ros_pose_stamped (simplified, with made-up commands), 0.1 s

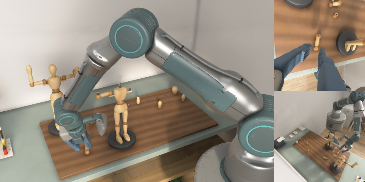R 423 447 67, 35 -23 -91, -13 -97 19, 26. Camera -488 466 844, 83 -20 -51, -23 -97 0
pose: {position: {x: 0.4234, y: 0.4474, z: 0.0671}, orientation: {x: 0.976, y: -0.049, z: 0.183, w: 0.106}}
gripper: {position: 0.0259}

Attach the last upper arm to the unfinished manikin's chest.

pose: {position: {x: 0.4243, y: 0.4463, z: 0.0646}, orientation: {x: 0.976, y: -0.049, z: 0.183, w: 0.107}}
